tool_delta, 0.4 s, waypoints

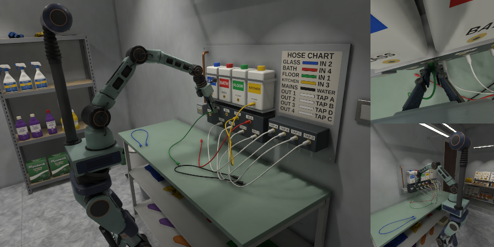R 151 433 1542, 37 90 23, 52 0 -86, 14. Base. Camera 700, -2 32 95, 100 6 0

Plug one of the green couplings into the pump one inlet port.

R500500500500501500515 B500500500
